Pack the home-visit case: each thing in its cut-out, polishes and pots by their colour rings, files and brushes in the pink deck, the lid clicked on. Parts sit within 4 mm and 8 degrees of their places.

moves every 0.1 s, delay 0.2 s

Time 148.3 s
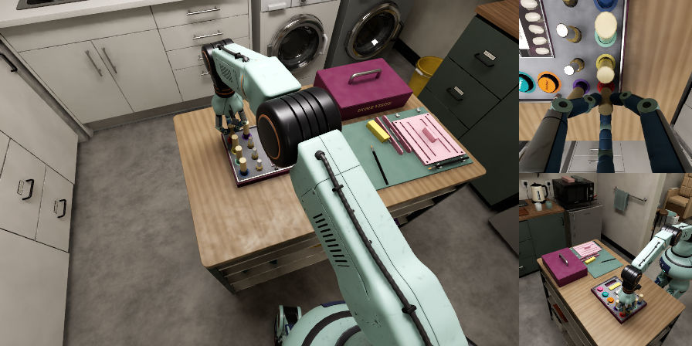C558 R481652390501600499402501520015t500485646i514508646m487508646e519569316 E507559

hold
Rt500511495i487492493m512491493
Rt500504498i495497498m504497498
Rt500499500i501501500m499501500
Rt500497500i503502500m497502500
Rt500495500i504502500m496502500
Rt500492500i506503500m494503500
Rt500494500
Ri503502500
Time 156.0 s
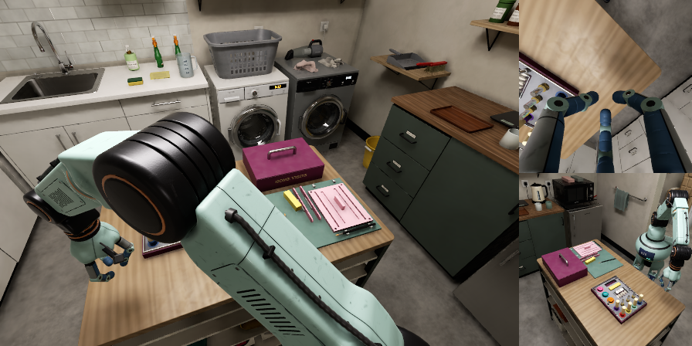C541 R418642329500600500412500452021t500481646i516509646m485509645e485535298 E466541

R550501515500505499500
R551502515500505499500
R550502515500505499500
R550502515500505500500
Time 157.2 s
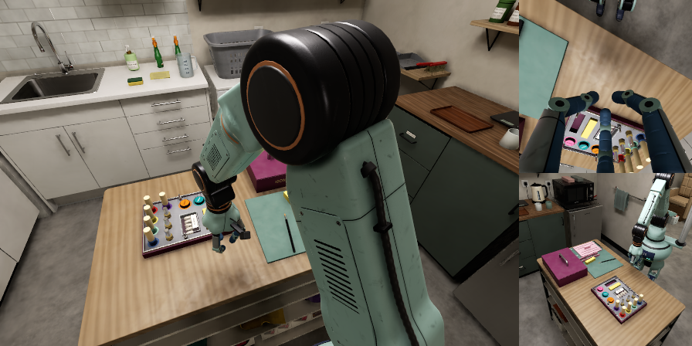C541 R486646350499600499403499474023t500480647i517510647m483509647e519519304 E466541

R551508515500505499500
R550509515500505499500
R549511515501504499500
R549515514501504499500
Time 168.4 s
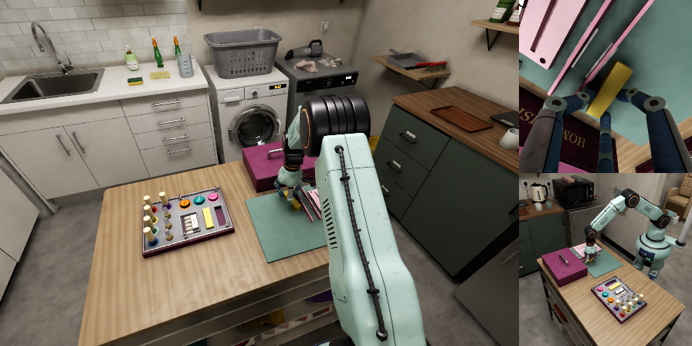C541 R531669414500600500412500453035t500476648i522514647m478513647e535553346 E466541

Rt500510497i496493498m504494498
Rt500510496i497492498m503492498
Rt500511496
hold
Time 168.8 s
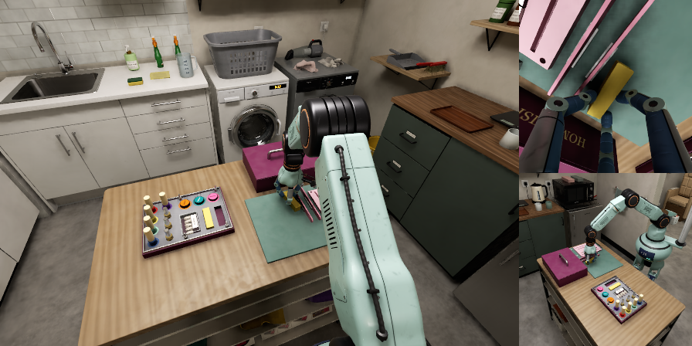C541 R531669414500600500412500453031t500477648i520513647m480513647e535553346 E466541

R500499500
R500492500
R498483499
R490476497
R479476495500501500500
R465482491
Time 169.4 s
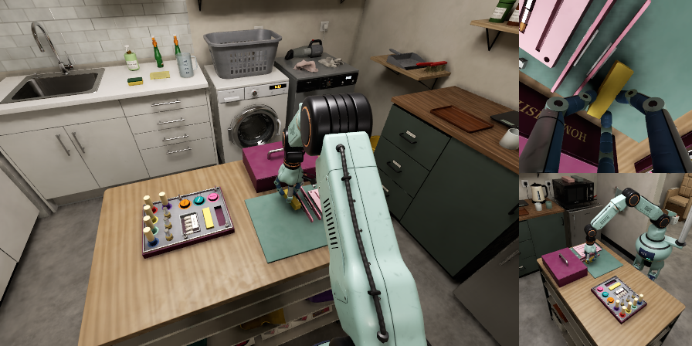C541 R531664413500600500412500453031t500477648i520513647m480513647e535549343 E466541

R455491488499502500500
R449496487499503500500
R450499487500503500500
R449499486500504500500
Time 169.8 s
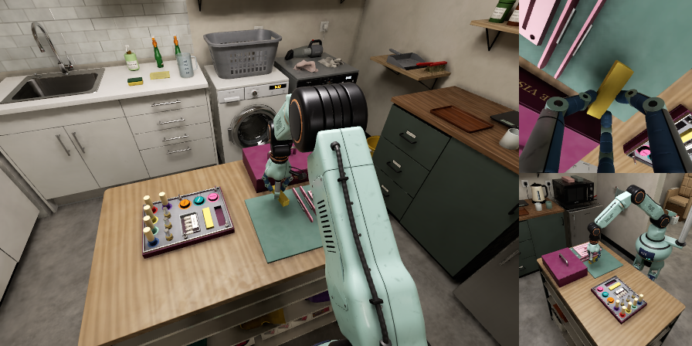C541 R514657409500600500410500455031t500477648i520513647m480513647e526545339 E466541

R450500487500504501500
R450502487500503501500
R450503487499503501500
R451505487499503500500
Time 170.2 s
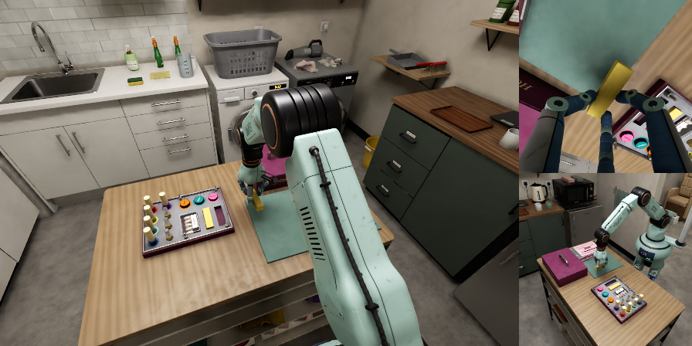C541 R492657403500600500408500460031t500477648i520513647m480513647e515546336 E466541

R453507488500503500500
R462510490
R473512492500501501500
R486510496
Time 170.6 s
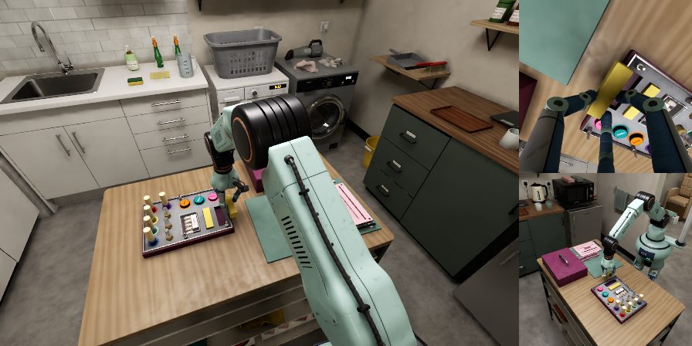C541 R471660397501600500406500465031t500477648i520513647m480513647e505550334 E466541

R496507499
R500504500
hold
hold
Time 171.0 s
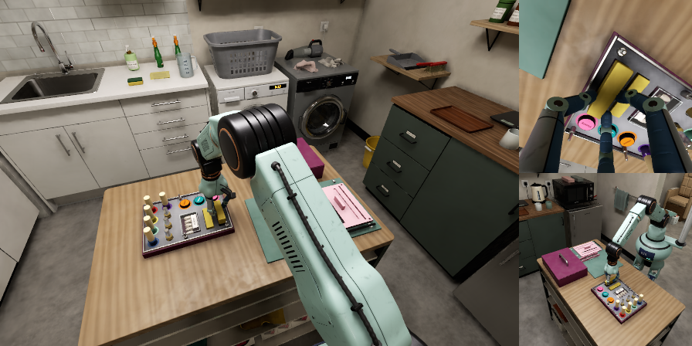C541 R466663395500600500406500465031t500477648i520513647m480513647e503552334 E466541

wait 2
R500501501500501500500
R501502501
R501503501500501500500
hold
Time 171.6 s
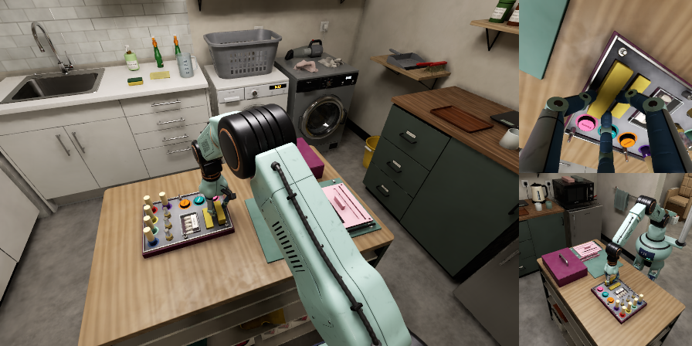C541 R466664396500600500406500466031t500477648i520513647m480513647e503553335 E466541

R500502500
R500503500
R500505500
R500506500
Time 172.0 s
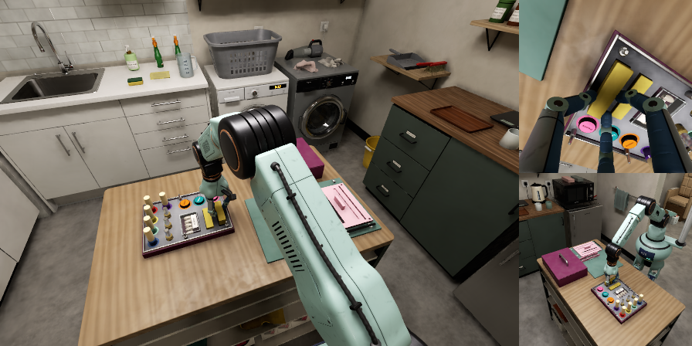C541 R466665396500600500406500467031t500477648i520513647m480513647e503553335 E466541

hold
hold
R500504500
hold
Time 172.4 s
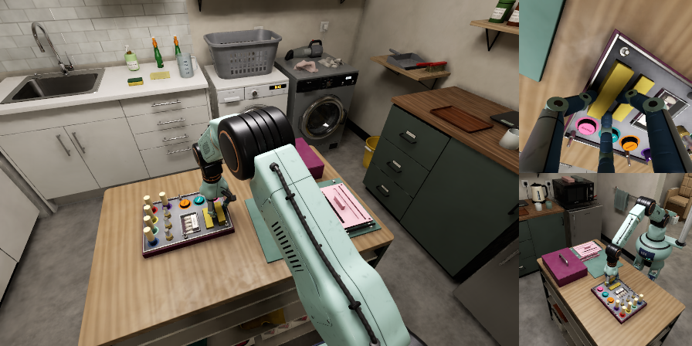C541 R466666396500600500406500467031t500478647i520513647m480514647e502554336 E466541

R501503500
R501499500499500501500
R501495500499500502500
R501493500
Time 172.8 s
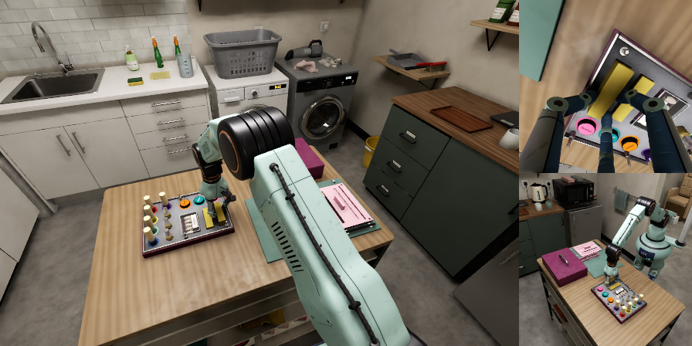C541 R466666396500600500406500467031t500478647i520513647m480514647e503554335 E466541

R500494500499500501500
hold
R500499500
hold
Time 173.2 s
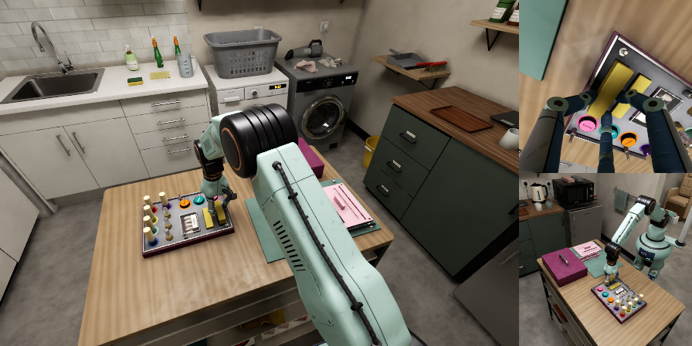C541 R466664396498600498406497467031t500477648i520513647m480513647e503553335 E466541

hold
hold
R500502500
R499503500
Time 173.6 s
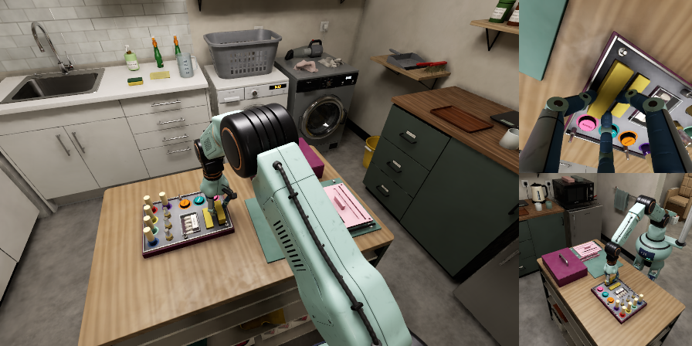C541 R466664396498600498406497466031t500477648i520513647m480513647e503553335 E466541

R499503500
R500502500
R500503500
R500503500
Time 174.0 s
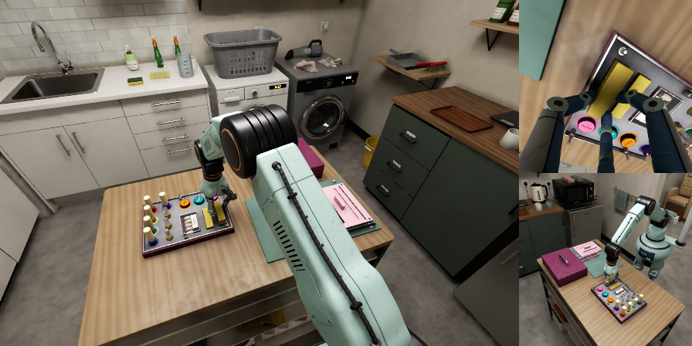C541 R466665396498600498406497466031t500477648i520513647m480513647e503553335 E466541

R500504500
R500505500
hold
hold
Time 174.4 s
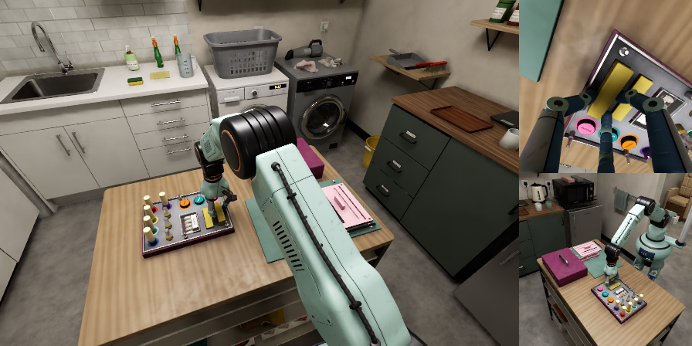C541 R466667396498600498406497466031t500477648i520513647m480513647e503554336 E466541

hold
Rt500506498i498496499m501496499
Rt500500501i499500500m501500500
Rt500498500i502501500m498501500
Rt500496499i504502500m496502500
